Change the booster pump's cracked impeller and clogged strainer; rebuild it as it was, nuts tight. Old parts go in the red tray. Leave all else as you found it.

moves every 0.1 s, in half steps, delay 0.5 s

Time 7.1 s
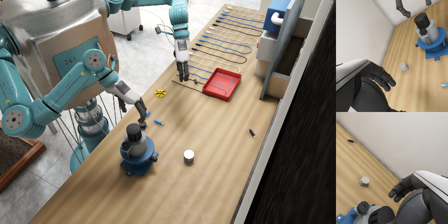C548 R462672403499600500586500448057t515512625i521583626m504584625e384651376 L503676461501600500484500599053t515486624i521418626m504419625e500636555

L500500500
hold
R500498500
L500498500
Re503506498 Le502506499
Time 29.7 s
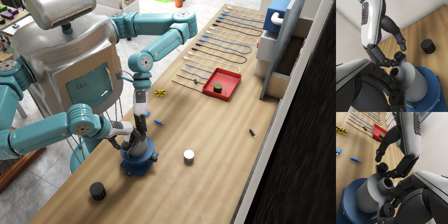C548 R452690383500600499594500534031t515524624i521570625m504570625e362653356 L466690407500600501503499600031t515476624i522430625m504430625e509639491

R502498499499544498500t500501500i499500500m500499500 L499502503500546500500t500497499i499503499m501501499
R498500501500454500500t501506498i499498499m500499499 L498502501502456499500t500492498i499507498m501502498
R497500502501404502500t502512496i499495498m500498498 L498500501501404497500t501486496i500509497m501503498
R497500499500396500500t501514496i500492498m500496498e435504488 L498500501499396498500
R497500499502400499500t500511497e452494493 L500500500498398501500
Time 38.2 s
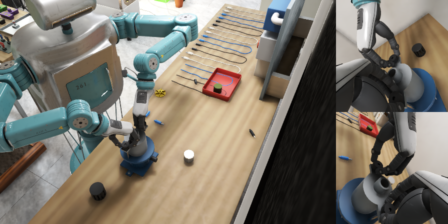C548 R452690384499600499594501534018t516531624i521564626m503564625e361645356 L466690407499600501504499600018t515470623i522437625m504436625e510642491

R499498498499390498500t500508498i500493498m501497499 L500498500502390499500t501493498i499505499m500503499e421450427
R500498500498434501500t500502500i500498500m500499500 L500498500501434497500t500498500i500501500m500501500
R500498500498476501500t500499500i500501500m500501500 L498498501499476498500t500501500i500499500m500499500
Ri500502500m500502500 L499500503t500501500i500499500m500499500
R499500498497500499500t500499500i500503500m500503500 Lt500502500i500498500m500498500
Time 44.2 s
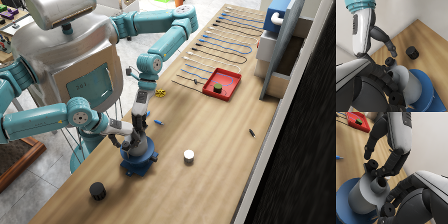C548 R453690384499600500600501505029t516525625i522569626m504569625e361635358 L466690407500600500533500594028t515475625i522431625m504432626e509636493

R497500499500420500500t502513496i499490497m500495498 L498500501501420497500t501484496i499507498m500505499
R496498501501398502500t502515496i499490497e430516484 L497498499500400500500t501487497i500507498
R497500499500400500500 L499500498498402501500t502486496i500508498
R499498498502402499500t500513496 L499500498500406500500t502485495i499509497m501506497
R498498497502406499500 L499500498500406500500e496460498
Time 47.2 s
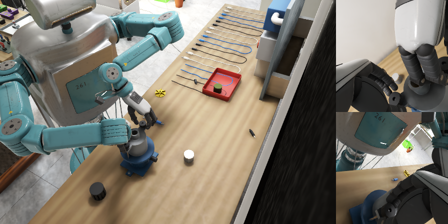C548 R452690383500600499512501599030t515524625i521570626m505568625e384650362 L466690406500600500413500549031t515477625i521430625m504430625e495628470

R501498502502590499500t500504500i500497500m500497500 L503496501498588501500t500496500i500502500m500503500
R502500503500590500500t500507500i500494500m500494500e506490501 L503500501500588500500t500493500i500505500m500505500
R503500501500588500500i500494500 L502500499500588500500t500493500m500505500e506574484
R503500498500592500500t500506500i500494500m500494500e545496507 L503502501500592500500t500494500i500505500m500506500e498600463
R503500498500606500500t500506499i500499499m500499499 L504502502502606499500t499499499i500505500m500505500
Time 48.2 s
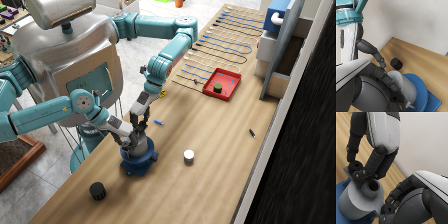C548 R453690384499600500593501464021t515529625i521565626m504565626e365638358 L466689407500600500568500573020t516471625i521435626m504436626e510648489

R497498499502402499500 L499500498498406501500
R499498498502406499500m500494498 L499500498498408501500m500506498
R499498498502408499500e503518498 L499500498498408501500e488460486
R499498498502404499500 L499500498500404500500
R499498498499400498500 L501500497500398500500
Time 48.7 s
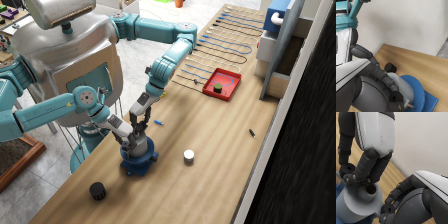C548 R453690384499600500594501465018t516531624i521564626m504564625e365638358 L466690407501600501567499575018t515469624i521436625m504436625e510649489

R499500498500394500500e569526510 L501500497498394501500
R499498498500386500500 L501500497498386501500
R499498498500378500500t500515495i500488496 L502500496500378500500e437484407
R499498498502376499500 L501500497500376500500e423456414
R499498498500394500500t500509498i500493498m501497499 L502500499499394498500t501491498i500505499m500503499e424444435
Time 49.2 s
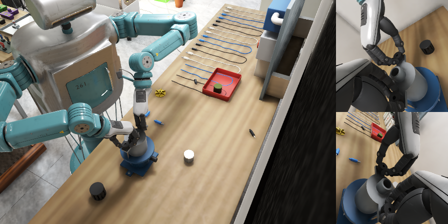C548 R452690383499600500588501548018t516531624i521564626m503564625e363644356 L466690407501600501489499599017t515469624i521436625m504436625e508639489

R500498500500438500500t501502500i499499500m500499500 L502500499499438498500t501498500i500501500m500501500e451460465
Rt501500500i499502500m500501500 Lt501500500i500499500m500499500
Rt501500500i499503500m500502500 L500500500500496500500t501501500i500498500m500498500
Rt500499499i500503500m500503500 Lt501501500i500497500m500497500
Rt500499499i500503500m500503500 Lt500502500i500497500m500497500
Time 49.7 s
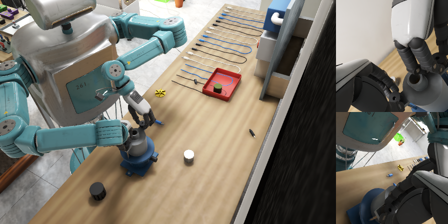C548 R452690383500600500504500600017t516531624i522563625m503564625e386649363 L466690406500600500409499541018t515470624i521437625m504437625e495633468

Rt500495499i500505500m500505500 Lt500505499i500496500m500495500
Ri500503500 Lt500504499
R499500498497522499500t499497500m500502500 L500500500500524500500
R500502500497568499500 L500500500501570502500e538490544
R498502501497606499500 L498500501501606502500
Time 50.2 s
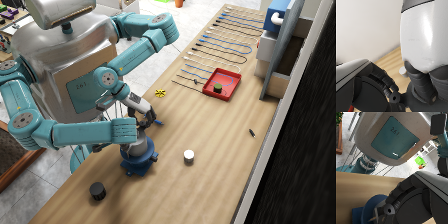C548 R452689383500600501477499597023t516528625i521566626m504566626e393648367 L466689406501600500401501514022t515472625i521434625m504435625e488628463

R499500503499622498500e385492456 L498500504501622502500
R503502505502620499500m500502500 L499502503498620501500e566522590
R505502504502614499500e414466482 L502500503498612501500
R503498501501606497500 L499498503498604501500e540518572
R500498500501596497500 L499498503498596501500
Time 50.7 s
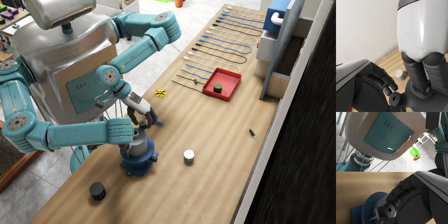C548 R452690383500600499498501600032t515523624i521570626m504570626e388649364 L466690406500600500407500536031t515476624i521430625m504430625e492627467

R501500502503590498500e474454505 L503500501500590500500
R503500501502586499500t500503500i500496500m500497500 L503500501501586502500t500497501i500503500m500504500
R501498502502586499500t500505500i500494500m500495500e511496502 L500500500500586500500t500496501i500504500m500505500
R503500501500586500500i500494500e529532497 L502502499500586500500t500495500i500505500m500506500e507580481
R505500497499592498500t500504500m500495500e549530502 L502502499500590500500t500494500i500505500m500506500e498602463
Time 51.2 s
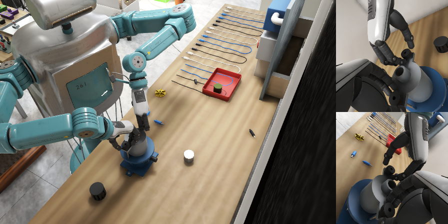C548 R453690383499600498585502553032t515523624i521570626m504570625e364642357 L466690407500600500483500598031t515476624i521430625m504430625e506631488

R502500496499606498500t500503500i500499499m500501500 L504502502500604500500t500499500i500505500m500505500
R502498499501588497500t500499500i500498499m499500500 L502500503500590500500t500499500i500501500m501501500
R500500500499508498500t501505499i500494499m500498500 L498500501500510500500t500494498i500504498m501502498
R498500501500430500500t502510497i500490498m500495499e445512486 L498502501501430497500t500488497i499507498m501504498
R496498501501400502500t502515496i499490497m501495498 L498500501499400498500t501487496i499508498m500505498
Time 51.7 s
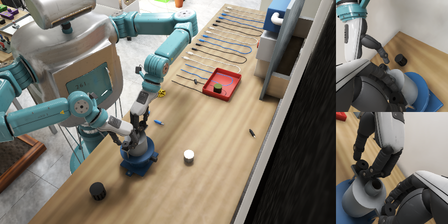C548 R453690384499600499598501478024t515527624i521566626m504567625e363639357 L466689407500600500557499582023t515473625i521434625m504435625e510642491

R497500499501400502500i499490497 L499498498498400501500t502487496i499509498m500506498
R497500499500402500500i499488496m500495498 L499498498498404501500
R497498499502404499500t499512497 L499498498500406500500e497448507
R499498498502408499500 L499498498500408500500
R499498498502406499500e523514502 L499500498500406500500
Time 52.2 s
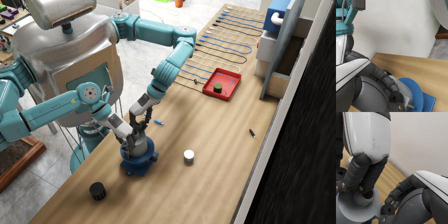C548 R453690384500600499587500450019t516529624i521563626m504564625e369640358 L466690407500600501579499562019t515470624i521436625m504437625e509651486

R498500497500402500500 L499500498500402500500
R498498497500398500500 L499498498500396500500
R498498497501388502500 L501500497500388500500e447474415
R499498496501380502500 L501500497500380500500
R501498497501376502500e612496546 L502500499500378500500e423468414
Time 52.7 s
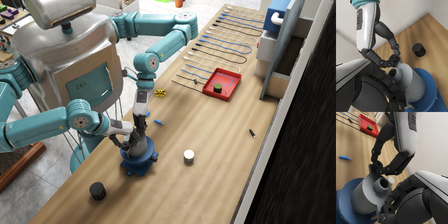C548 R453690384499600499594501534018t516530624i521563626m504563625e362646356 L466690407500600501504499600018t515470624i521437626m504437625e509640491

R501498497500394500500t500507498i500493498m501497499 L500498500500394500500t501492498i500505498m500503499e424454431
R499498498500438500500t500501500i500499500m500499500 L500498500501438497500t500498500i500501500m500501500
Rt500499500i500501500m500501500 L500498500500478500500t500501500i500499500m500499500
Rt500499500i500502500m500502500 Lt500501500i500498500m500498500
Rt500498500i500502500m500502500 L500500500500500500500t501502500i500498500m500498500
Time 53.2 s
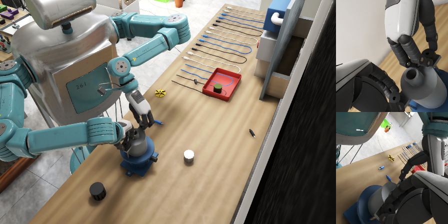C548 R452690383500600499526501597018t516530624i521563626m503563625e380651360 L466690406499600500420499560018t515470624i521437625m504438625e499635473

Rt500498500i500502500m500502500 Lt501502500i500497500m500497500
Rt500496500i500504500m500504500 Lt500504500i500495500m500495500
Lt500503500
R501500502500524500500 L500500500500526500500e510488515
R501500502500570500500 L497500499500570500500
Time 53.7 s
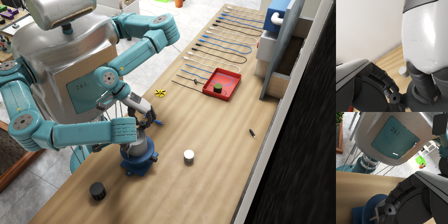C548 R452689383500600500477500597022t515528624i521565626m504565625e393649367 L466689406500600500401500515022t514472624i521436626m504436626e489629464

R499500503500604500500 L497500502500604500500
R499502503500618500500e391498457 L497502502501616502500e569512587
R503502505501618497500m500502500 L499500503499618503500
R503500505501614497500m500503500 L499500503498616501500e555528584
R502498503502608499500e431458490 L499500503498608501500e540522572
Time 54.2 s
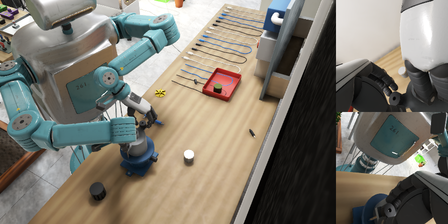C548 R452689383500600500478500598030t515525624i521569626m504569625e392649366 L466689406500600500401500517030t515476624i521430626m504431626e490628465

R501498502502598499500 L501500502498598501500e526514555
R503498501502592499500t500501500i500497499m500499500 L503498501498590501500t500498500i500502500m500502500
R501500502502588499500t500505500i500493499m500496500 L503498501500588500500t500494500i500506500m500506500
R503502501502588499500i500495500m500496500e513500501 L502500499500588500500e510562493
R503500501502590499500t500504500i500496500m500496500e533518500 L502500499500590500500t500495500i500506500m500506500e505592478
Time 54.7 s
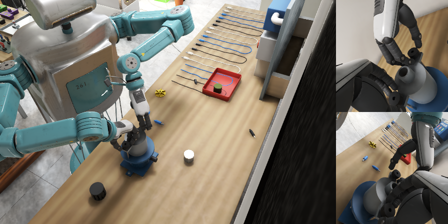C548 R453690384500600498573501568030t515524624i521570626m504570625e367648357 L466690407500600501465499594031t515476624i521430626m504430626e505631485

R503500498500602500500t500504500i500502500m500496500 L503502501500600500500t500501500i500506500m500506500e492598455
R503498498499598498500t500504500m500501500 L503502501500596500500i500506500m500501500
R502498499499526498500t500502500i499497500m501500500 L499502503500526500500t500495499i500504499m501501499
R500500500500442500500t501507498i499492499m500498499 L499502503502444499500t500488497i499506497m501502498
R497500499500404500500t501513496i499490498m500496499 L498502501502404499500t501483495i499508496m500504498
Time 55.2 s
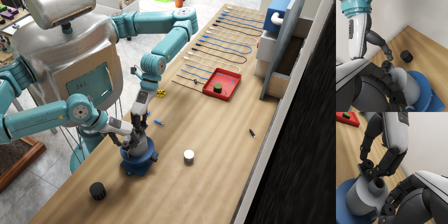C548 R453690384499600499600501492023t515528624i521565625m504567625e362639357 L466689407500600500546500589022t515472625i521435626m504435626e510639492

R499500498502400499500t500513496i500490497m500496499 L499500498499402498500t503485496i499509497m500506498
R499500498502404499500t500513496i500489497m500495499 L499500498497404499500e502450518
R501498497502404499500 L499500498498406501500
R499500496502404499500e514518500 L499500498498406501500e485456477
R499500496502400499500t499513496 L499500498500400500500i499510497
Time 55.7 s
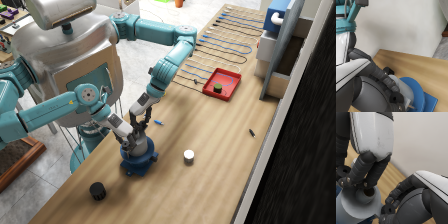C548 R453690384499600499590500457020t516530625i521564626m504566625e367641358 L466689407500600501574500567019t514471624i521438626m504437626e509651487

R501498497502396499500 L499500498500394500500
R502498496500390500500e580518517 L499500498500390500500
R502498496500386500500 L501498497500386500500
R503494498500382500500 L499494498500382500500e430470412
R503490498503382501500 L499490498500382500500e418444422
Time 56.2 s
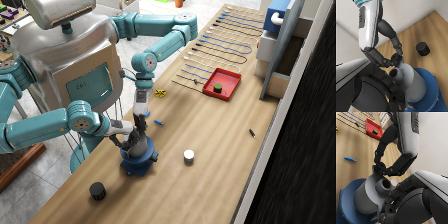C548 R452690384499600499591501541017t516531624i522562625m504564625e362646356 L466690407500600500497500600018t515470624i521437625m504438626e509641490

R503488501502416499500 L500490500502416499500e434452447
R501492502500462500500 L498494501502460499500e470476479
hold
L499498498
hold
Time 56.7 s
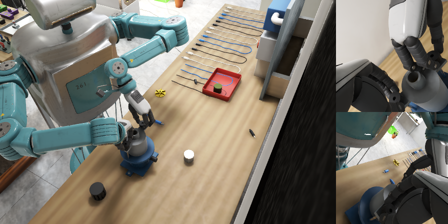C548 R452689383500600499515501599017t516531624i522562626m504565625e383650362 L466689406500600500414500552018t515470624i521438625m504438626e497634470

hold
R501476502 L498476501e491468508
R502454499500502500500 L501454502498502501500e491454515
R502456489500510500500 L507454507498510501500e504464524
R509482473500522500500m501494497 L519480514501518502500e525486534
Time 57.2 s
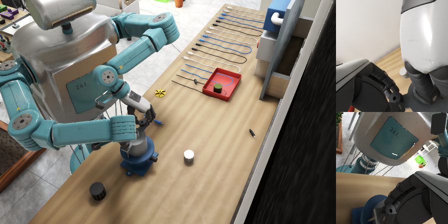C548 R452688383500600500477500597017t515531624i522562625m504565625e393649367 L466688406500600500401500515018t515470624i521437625m504438626e488628464

R513522451500542500500 L534518523500534500500e545506547
R516554437500562500500 L545554533500550500500e567528566
R517580431500582500500 L551582541500568500500
R518592433499594498500 L552596543500580500500
R516598437499600498500e424542468 L552600543500588500500
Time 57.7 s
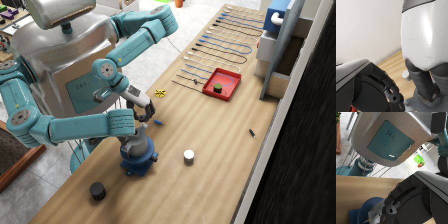C548 R453681382500600500480500598017t514531624i522562625m504565625e394645367 L466681407500600500402500518018t516471624i521438625m504438626e488621467

R514598441499600498500e426536474 L549602542500590500500
R513600444499598498500e439536483 L548604540500588500500
R514604448501590497500e456536491 L546602537500580500500
R510594460501570497500 L536590526500560500500
R505580475499546498500 L524576518498538501500
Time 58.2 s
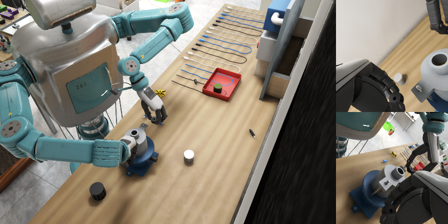C548 R457695367499600500539501592017t514531624i522562625m505565625e384653362 L478695415500600500423500563018t516471624i521438625m504438626e505630486

R502554489499524498500 L510554508498520501500
R501532497t502510498i499494498m500496499 L504532502t501490497i500507497m500504498
R500516500500500500500t501503499i500498499m500499499 L499512498500500500500t500496499i500502499m500501499
R500506500500496500500t500499500i500501500m500501500 Lt500501500i500499500m500499500
Ri500501500 L500502500t500501500i500498500m500498500
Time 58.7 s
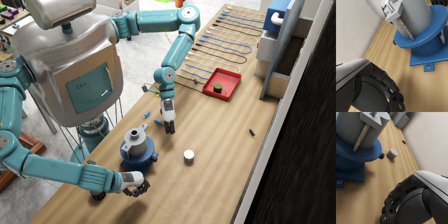C548 R460721353500600500594500535017t514531624i522562625m505565625e371662358 L489721425500600500483500599018t516471624i521438625m504438626e514645510

Rt500499500i500502500m500502500 L500502500500498500500t500502500i500498500m500498500
Rt500498500i500502500m500503500 Lt500502500i500498500m500497500
Rt500495500i500506500m500505500 Lt500505500i500494500m500493500
Lt500503500i500495500m500495500
Rm500501500 Li500497500
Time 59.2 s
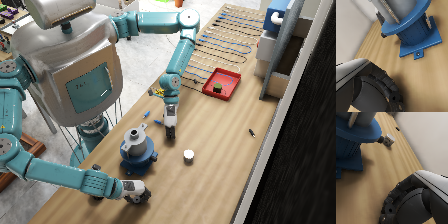C548 R461729352500600500597500526020t515529624i522563625m504565625e370666359 L491729426500600500492500600019t516472624i521437625m504437625e514649511

R500492500 L500484500
R500476500 L500456500
R500466500i499500500 L500444500500510500500m500499500
R500464500500502500500t501500500 L497452499502530499500e492436495
R500468500 L496464498503546501500
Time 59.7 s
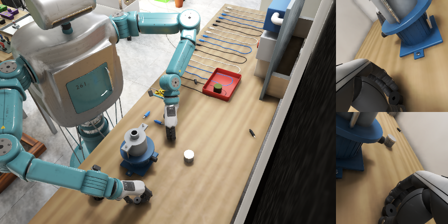C548 R461729352500600500596500527030t514525624i522568625m504570625e370666359 L491729426500600500491500600030t515476624i521431625m504431625e514649511

R501468502500502500500t500498500i500502500m500502501 L498466497500550500500e491454489
R500468507500504500500t500493500i500507500m500507501 L497468495500552500500e501500504
R500466514500508500500t500487500i500513500m500512500 L495472496500556500500e508544509
R500464519500510500500t500484500i500516500m500516500 L493476497500558500500e510562508
R500462522500514500500t500482500i500517500m500517500 L493474497500562500500e507558496
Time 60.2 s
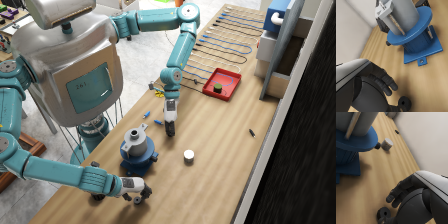C548 R461724352500600500597500526031t515524624i521570625m504570625e369663358 L490720426500600500501500600031t515476624i521430625m504430625e514641512

R499450532500520500500t500482500i500517500m500517500e490456495 L490464495500574500500
R500438543500526500500t500486500i500513500m500513500 L486460493498578501500
R498434549500530500500 L490474495498550501500
R499434553500532500500 L496492498500518500500
R500434555502534499500 L501500502
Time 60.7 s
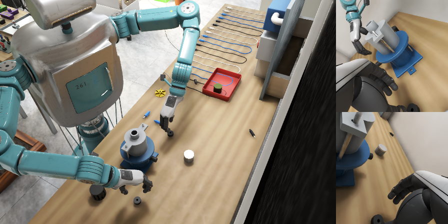C548 R461715354500600500598500521055t515512624i521582626m504582625e367658357 L489712425500600500547499588031t515477624i521430625m504429625e514642512

R501436557502536499500 L501500502500500500500
R499440558503536501500
R500444562501534502500e529450515
R499452568501532502500
R499460572500530500500
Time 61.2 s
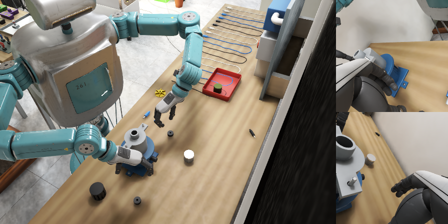C548 R460700365500600499600500498094t515492624i521601626m504601626e365646357 L487705424500600500582500557031t515477624i521430625m504429625e514648505

R498472570500526500500
R500486562500520500500
R500502548502514499500
R499516532503510501500
R500528514501506502500
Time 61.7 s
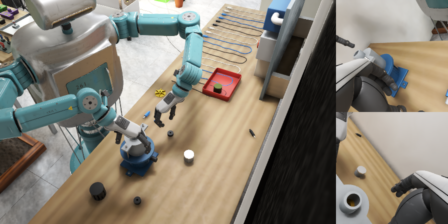C548 R460684381500600499595500467094t515492624i521601626m504601626e370634359 L487705424500600500582500557031t515477624i521430625m504429625e514648505

R501534504
R500530500
R499520498e503504501
R500510500
R500502500
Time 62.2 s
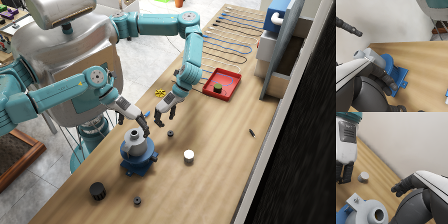C548 R460682395500600500588500452094t515492624i521601626m504601626e379629363 L487705424500600500582500557031t515477624i521430625m504429625e514648505

hold
hold
R500504500
R500520500
R499538498t500502500m500498500
